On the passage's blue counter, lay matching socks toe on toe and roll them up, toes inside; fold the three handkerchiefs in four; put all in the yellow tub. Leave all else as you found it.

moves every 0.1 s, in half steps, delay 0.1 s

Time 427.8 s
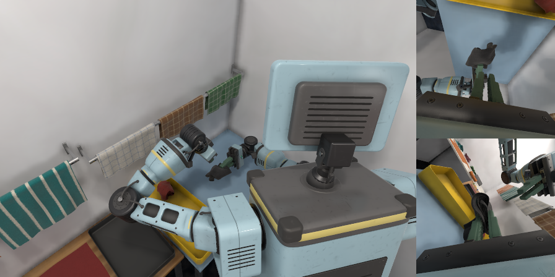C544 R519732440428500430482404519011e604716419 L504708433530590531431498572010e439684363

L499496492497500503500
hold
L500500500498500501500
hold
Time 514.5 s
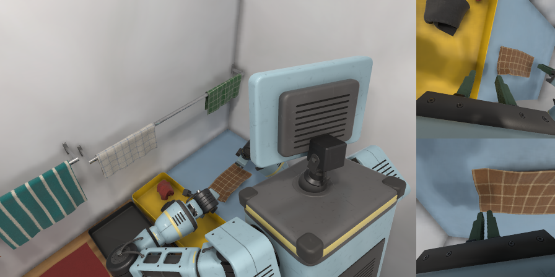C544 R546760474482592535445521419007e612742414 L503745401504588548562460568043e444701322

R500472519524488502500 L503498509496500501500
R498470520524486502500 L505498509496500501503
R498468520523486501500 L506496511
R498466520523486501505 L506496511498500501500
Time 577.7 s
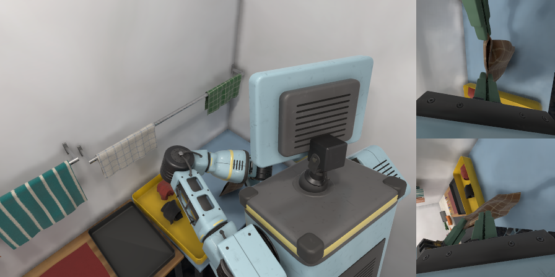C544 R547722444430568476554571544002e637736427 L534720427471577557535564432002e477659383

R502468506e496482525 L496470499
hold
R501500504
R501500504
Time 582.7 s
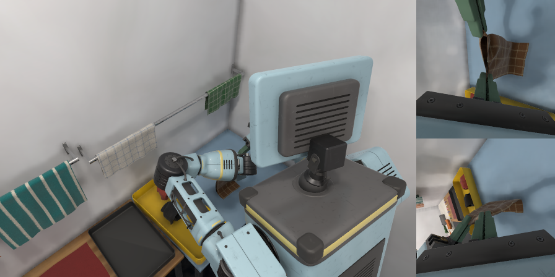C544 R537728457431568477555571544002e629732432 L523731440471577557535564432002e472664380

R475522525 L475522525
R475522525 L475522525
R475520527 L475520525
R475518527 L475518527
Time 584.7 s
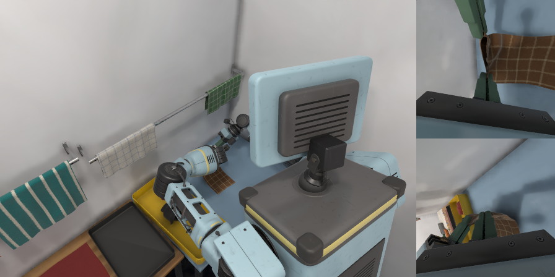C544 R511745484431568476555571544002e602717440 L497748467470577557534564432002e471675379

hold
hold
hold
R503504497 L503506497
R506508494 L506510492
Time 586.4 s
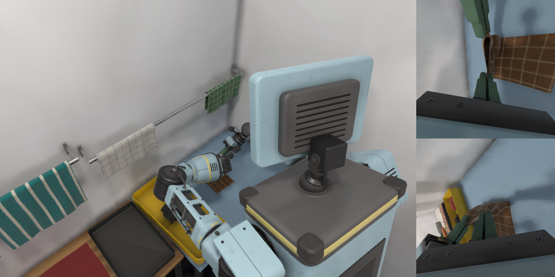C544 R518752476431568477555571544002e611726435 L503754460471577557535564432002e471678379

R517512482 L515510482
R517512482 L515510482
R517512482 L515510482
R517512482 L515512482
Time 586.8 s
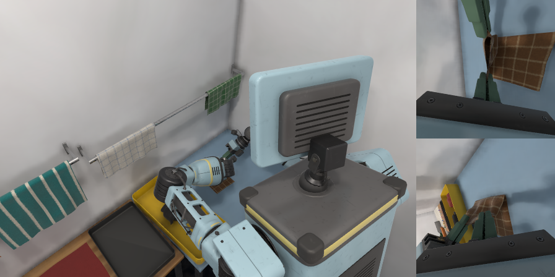C544 R521754473431568477555571544002e615730432 L506756456471577557535564432002e471679378

R517514482 L515514482
R517516482 L515514482e504504505
R517518482 L515514482
R519520481 L515514482
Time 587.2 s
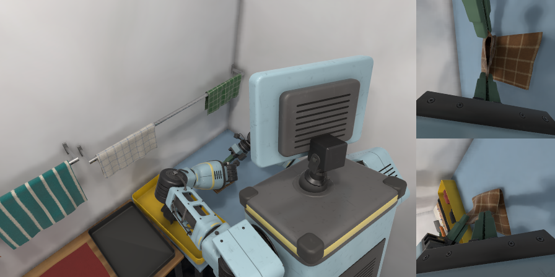C544 R525758468431568477555571544002e620733430 L509759452471577557535564432002e471681379

R518516483 L515516482
R517520482 L514520480
R517520482 L515518482
R519520481 L515518482
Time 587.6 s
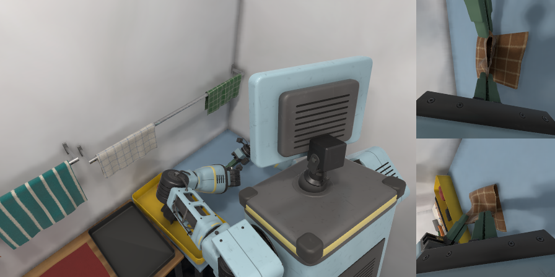C544 R529762464431568477555571544002e624737426 L513763448471577557535564432002e472684379

R519522481 L515520482
R518522483 L515520482
R511514490 L509510489
L503504495
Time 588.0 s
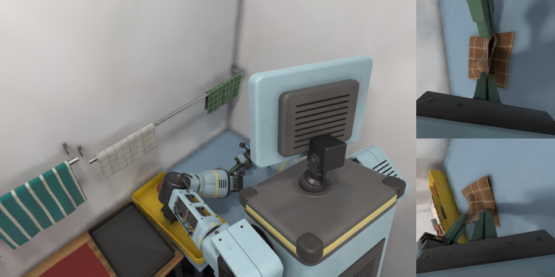C544 R532766461431568477555571544002e629739423 L516766445471577557535564432002e474687379

hold
R503500501500500500500
R503502501
R504506499 L501504497
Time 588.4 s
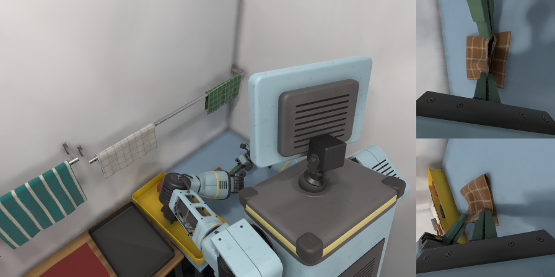C544 R533767460431568477555571544002e629740422 L517767444471577557535564432002e474688379

R507510496 L503510495
R510512492e504506486 L503512495
R511514494 L503512495
R509514495 L503512495
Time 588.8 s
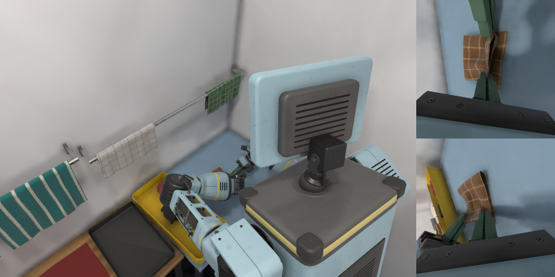C544 R534769458431568477555571544002e630740421 L517769443471577557535564432002e475689379

R509514495 L503512495
R508508497 L501506497
hold
hold
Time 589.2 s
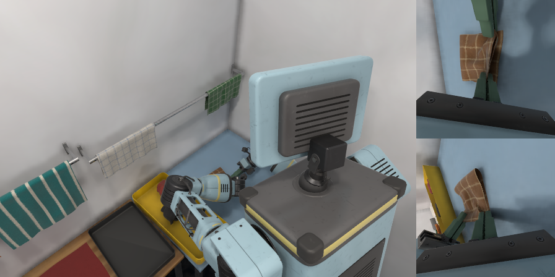C544 R535771457430568477555571544002e631741419 L518771443471577557535564432002e475691379

hold
R500500500500500500506 L497498503500500500510
R497498499500500500510 L496496506500500500512
R497496497 L496494506
R497498499 L497494503
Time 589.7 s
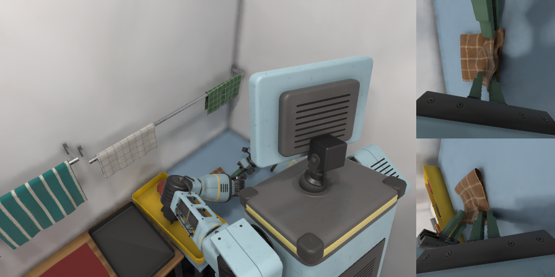C544 R535771457430568477555571544008e631741419 L518771443471577557535564432014e475690379

R500496500 L500496500
R503496501 L503496497
R507496502 L506496492
R510496503500500500503 L506496487500500500503
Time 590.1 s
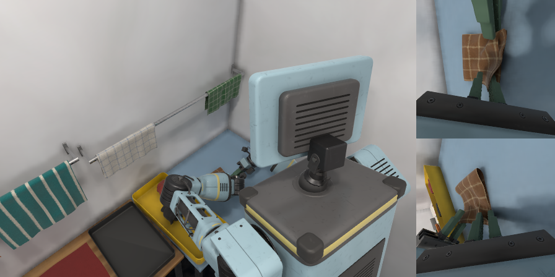C544 R535770457430568477555571544012e631741419 L518770443471577557535564432014e475690379

R511496502 L508498485e501494504
R511498502 L509498482
R512498504 L508496485
R512494504500500500503 L506494487500500500503
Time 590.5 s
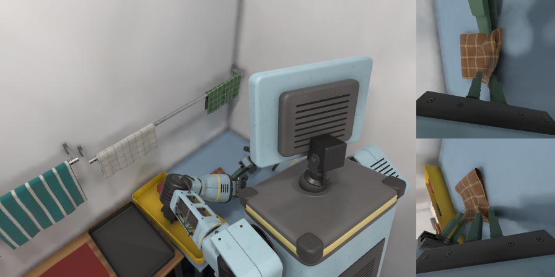C544 R538770458431568477555571544015e633741419 L519769440471577557535564432017e475689379

R510488505 L507490489
R510482503 L505484490
R510476503 L504476492
R510474503 L504472492
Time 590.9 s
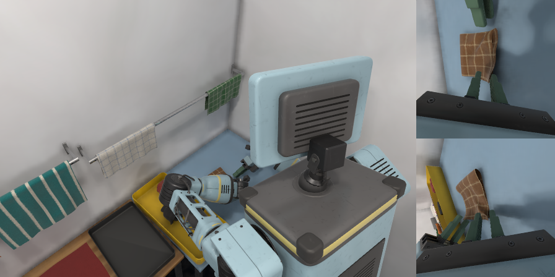C544 R540767459430568477555571544018e635741420 L521767437471577557535564432020e474688379

R505480503 L503480495
R501494502500500500503
hold
hold
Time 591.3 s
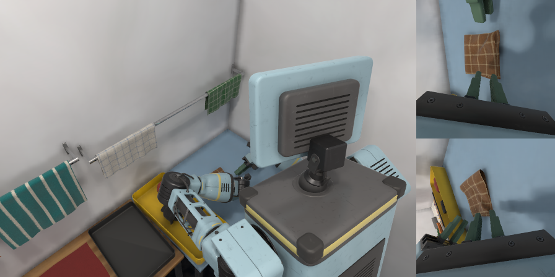C544 R541763459430568477555571544021e636740421 L521763436471577557535564432020e473686379

R499500498
hold
hold
hold
R507488508500508500500 L496496508495498497503
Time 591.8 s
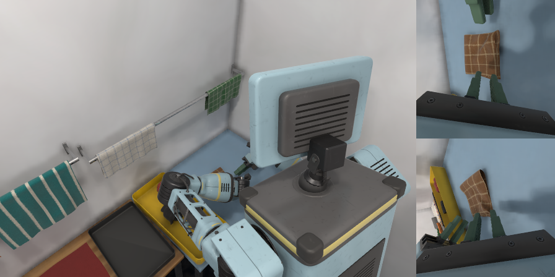C544 R541763459430568477555571544021e636740421 L521763437471577557535564432020e473686379

R514476516498518501500 L494492515492496494504
R515468520499522503500 L494488519489496493500
R513466521499522503500 L494490519489496491500
R511464521499522503500 L494490519489496491500
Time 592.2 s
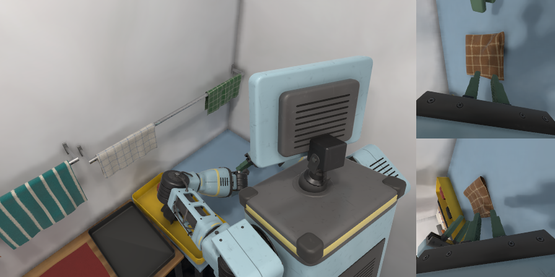C544 R544758462427567485559572537021e639740420 L520761440473581552539558429024e473684379

R510462524499522503503 L491494518489496491500
R510460524499520503500e503500497 L494494519490496491503
R511456526499522503500 L493494517491496492500
R508456525499522503500 L493494517489496493500
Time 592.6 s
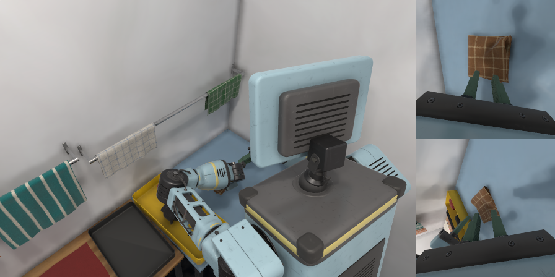C544 R546751466425566495562573528024e641740420 L518760443477586545544551426027e472683379

R509454527499522503500 L491496518489496491500e504490505
R506450530501524502500 L492496520490496491500
R504446530503528503503 L492498520490496491503
R500440532503530503500e482496510 L493500517489496491500
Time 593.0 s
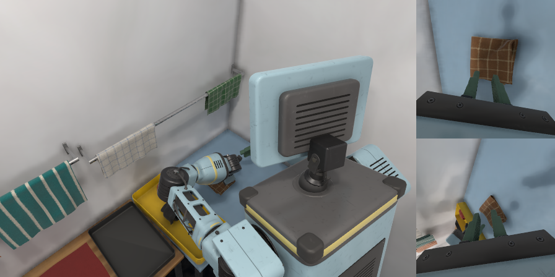C544 R548739473424564510565575515024e641739421 L517759448481591537550541424030e473681380

R498436537503530503500e474494515 L493500517489496493500
R495430540503528503500e468488524 L492500520491496492500
R493430541503528503500e463484529 L491502518490494491500
R491428543503530501500e458480533 L491502518490494491500
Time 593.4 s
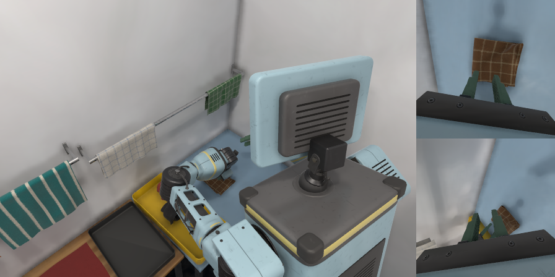C544 R547725481426562528565576502027e636738424 L515759451486595529555532423030e474681381

R491428543503530501503e457476534 L492504520490496491503
R491426543503530503500 L492504520492496490500
R492428545503530503500 L491506518492496490503
R493430542503530503500 L491510518490496491500
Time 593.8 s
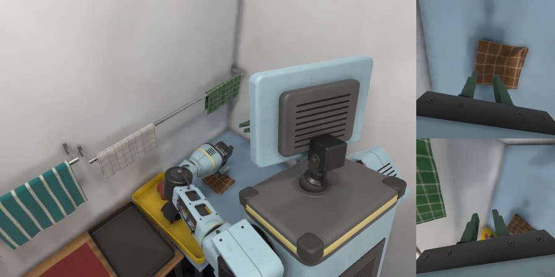C544 R546709490433560544562578489030e627732432 L513760455492597522560522423034e477683382

R495434540503530503500 L491510518490496491500
R496436539504528499500e453460531 L492510520492496490500
R496438539503526495503 L491512518492496490503
R496438537503524495500 L492512520490496491500
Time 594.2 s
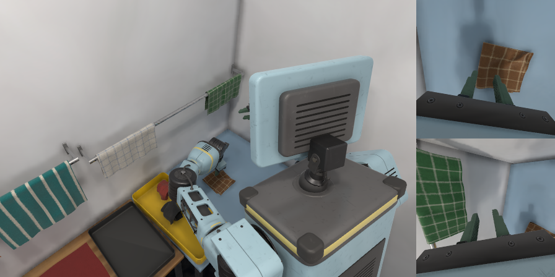C544 R545695498444558559558578478030e618724439 L511762459499599515563513424037e480686383

R500438536503524495500 L489514518490496491500
R500438536503524495500 L492514520492496490500
R500440536503526495500 L491514518492496490500
R498444537503526495500 L495510510
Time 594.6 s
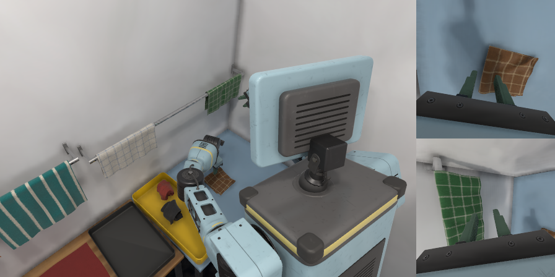C544 R544682506457559568556576468033e610712446 L509765463506599509566502425037e487690386

R498446537503526495500
R498450537502524493500
R496456539502524493500
R496460539498518494500 L498500501
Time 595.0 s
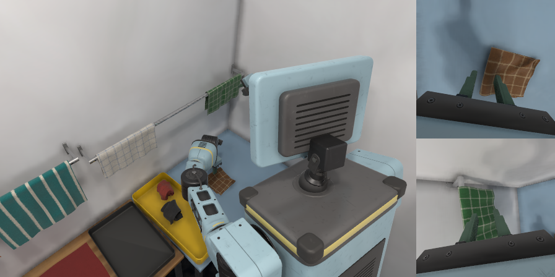C544 R544671514474560575553574459033e602699450 L509766464508599507567500425037e491691387

R494464538496510495500
R495466540496506493500
R491470541495504491500
R489470542496506493500
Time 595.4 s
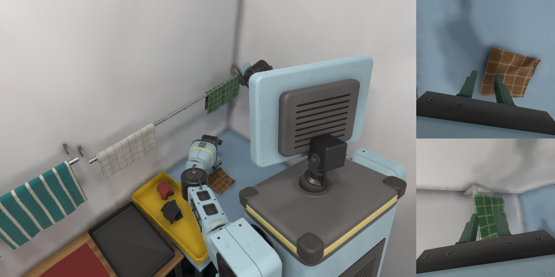C544 R543663523483564575553570452033e597686452 L508766464508599507567500425037e491691387

R490476539497506492500
R493486523
R499496509
hold
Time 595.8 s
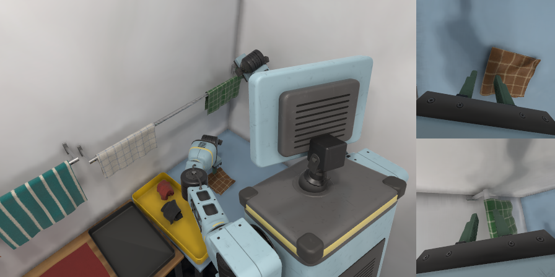C544 R541659529488566574554567449033e592674452 L508766464508599507567500425037e491691387

hold
L502508499
L502518499
L504522499
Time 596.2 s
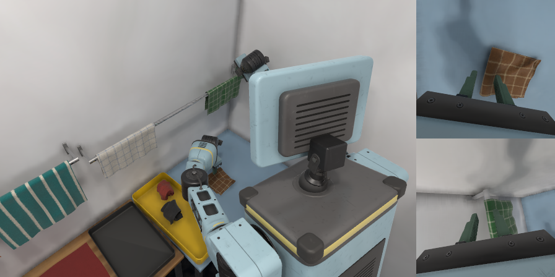C544 R541659529488566574554567450033e592674452 L509767464508599507567500425037e491691387

L504518499
L504514499500502500500
L504514499
L502512499
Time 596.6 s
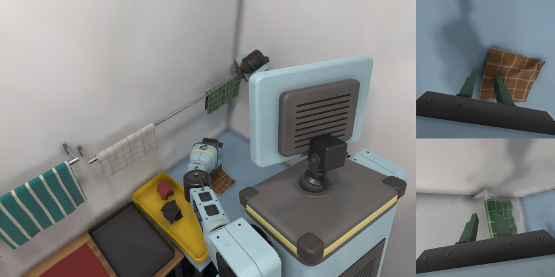C544 R541659529488566574554567450033e592675452 L509771464508599507566500425037e493693387

L500510500
L500508500500502500500
L500506500
L500504500500500500500
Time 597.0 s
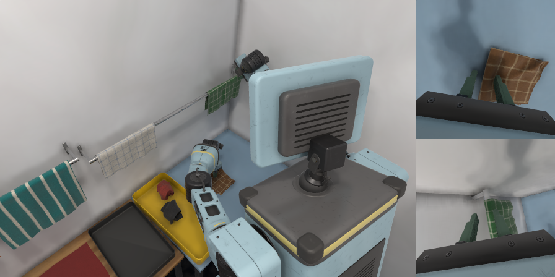C544 R541659529488566574554567450033e592675452 L509773464508599507565500424037e494695387

L500504500500500500495
L502502499
L503500497
L503500495500498500496
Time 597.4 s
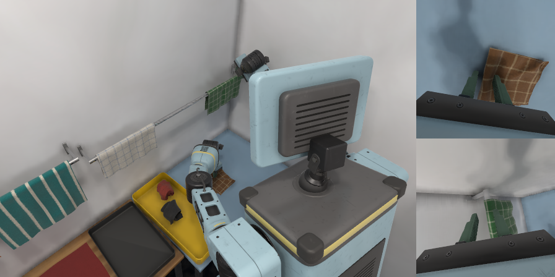C544 R541659529488566574554567450033e592675452 L510774463508599507565500424032e495695387

L503500495
L504500494500500500496
L505500496
L505500496500500500496
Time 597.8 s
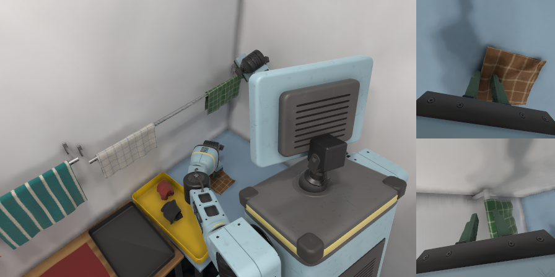C544 R541659529487566574554567450033e592675452 L511774462508599507566500425024e493695386

L504500494
L503500495500500500496
L503500495
L504500494500500500496
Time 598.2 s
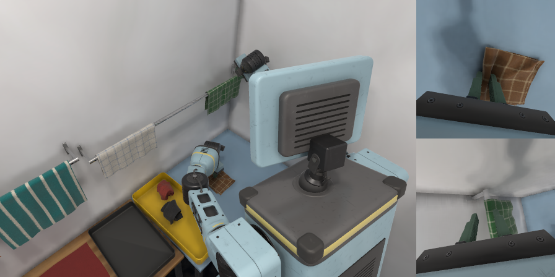C544 R541659529487566574554567450033e592675452 L511774461508599507566500425016e491695386

L504500494e494492502
L503500497500500500497
hold
L504502499500500500497
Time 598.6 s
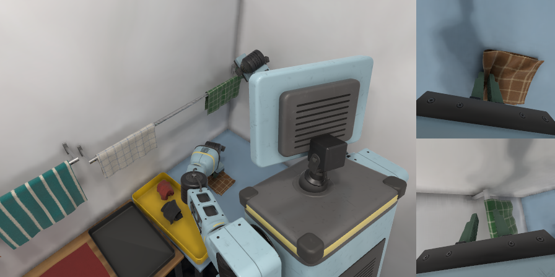C544 R541659529487566574554567450033e592674452 L512773461508599507566501425009e490694386

hold
L500500500500500500497
hold
hold
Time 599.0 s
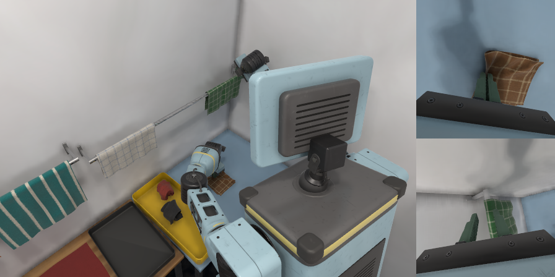C544 R541659529488566574554567450033e592675452 L512774460508599507566501425002e490694386

L501492497500500500506
L503484495
L503478495
L503478495
L504476494
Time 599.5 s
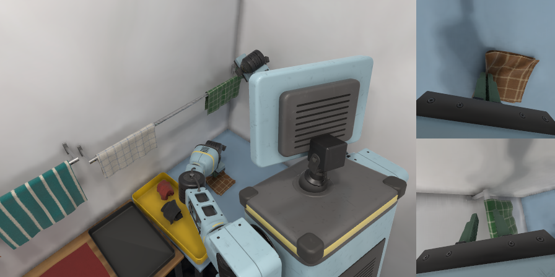C544 R541659529487566574554567450033e592675452 L513771460508599508566501425003e488692385

L506476494
L506476494
L506476492497500499500
L505474490
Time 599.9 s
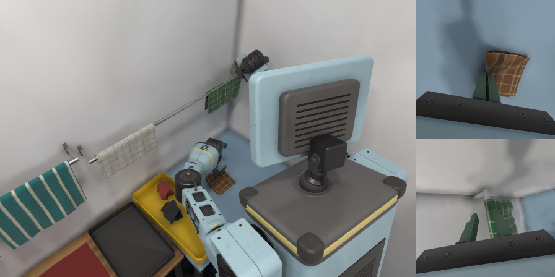C544 R541659529487566574554567450033e592675452 L514766459508599508566501425003e485690385

L507472489
L507470489
L508468487497500499500
L509466484
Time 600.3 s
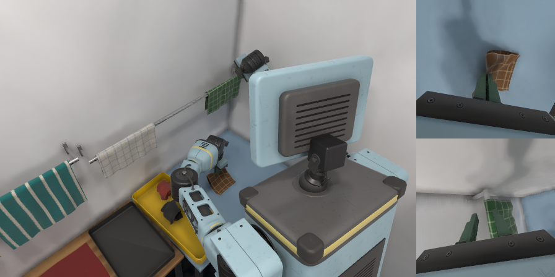C544 R541659529487566574554567450033e592675452 L515760457508599507566500425003e482687384

L509466484497498499500
L507466483e482476496
L507468483e484476495
L507468483497500499500e485478492
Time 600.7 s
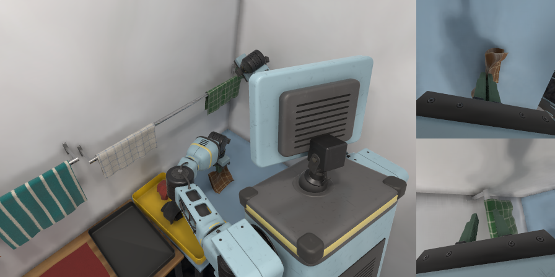C544 R541659529487566574554567450033e592675452 L517752453509599505566498425003e478682383

L509466482497498497500
L506468481495498497500
R500500500 L502468482495498497500
L502470480493498498500
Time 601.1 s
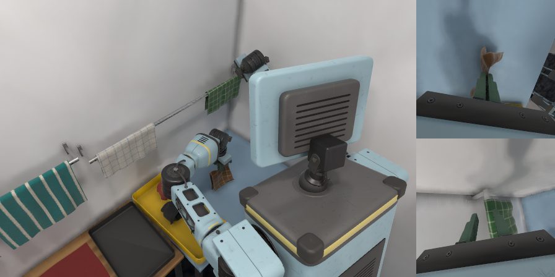C544 R541659529487566574554567450033e592675452 L519745449510599504567496426003e475678382

L502470480493496498500
L499468479493496498500
L499472479493498498500
L497482486
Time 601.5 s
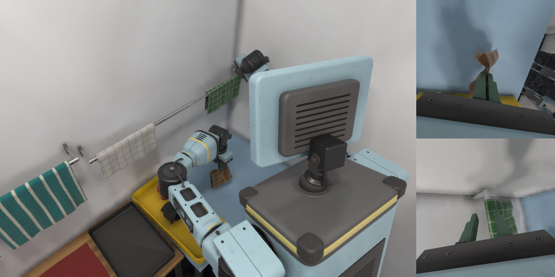C544 R541659529487566574554567450033e592675452 L519738445512599499569491428003e473675380

hold
hold
hold
hold
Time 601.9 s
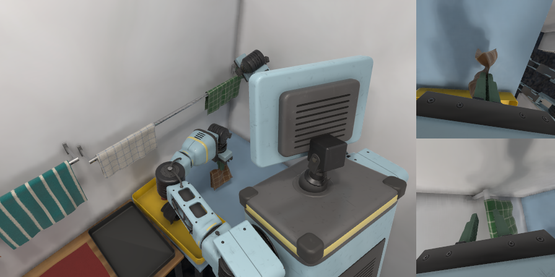C544 R541659529487566574554567450033e592675452 L519736443512599497569490428003e472674380

hold
hold
hold
hold
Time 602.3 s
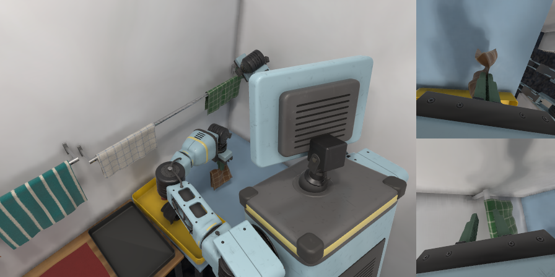C544 R541659529488566574554567450033e592675452 L519736443512599497569490428003e472674380

hold
hold
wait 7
L495484485497498497500
L490470472492498496500
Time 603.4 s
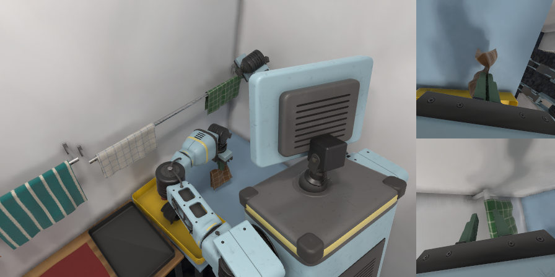C544 R541659529487566574554567450033e592675452 L519736443512599497569490428003e472674380

L488464464492498494500
L488468460490498495500e474480479
L486470458490498495500
L486474458492498494500
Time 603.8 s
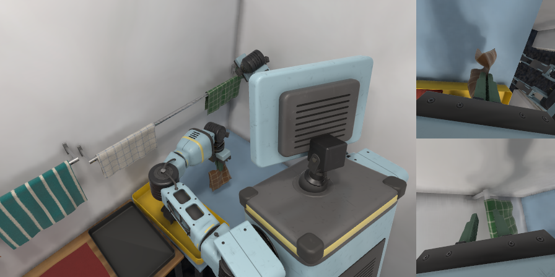C544 R541659529487566574554567450033e592675452 L516730436516598492570483430003e466671376

L487482456492498494500
L486488452490498495500
L485492448490500497500
L483496444492500496500
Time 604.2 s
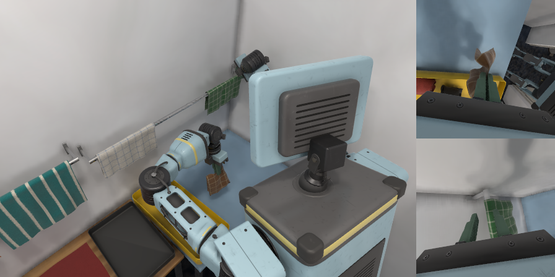C544 R541659529487566574554567450033e592675452 L513725427519597486570477433003e460670370

L483498438494500496500
L482498434494500494500
L481498431492500494500
L481500431492500496500e466496450
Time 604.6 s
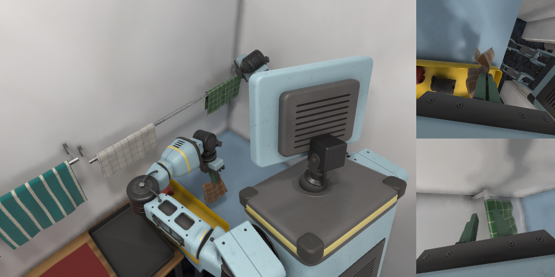C544 R541659529487566574554567450033e592675452 L510724414523596482569471434003e453671361

L481500432492500496500
L482498434492500496500
L486498439492500496500
L487500443492500496500
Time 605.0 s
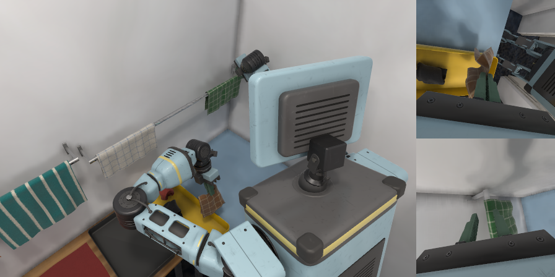C544 R541659529487566574554567450033e592675452 L506724399525594477568466435003e446671350

L487502449
L488504453
L489508455
L490510457
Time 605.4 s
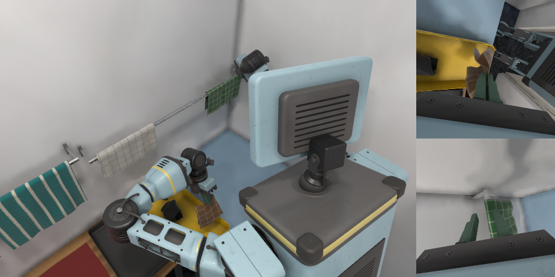C544 R541659529487566574554567450033e592675452 L503725388527593475568463436003e442672341

L491514461
L492516465
L495518472
L497520480
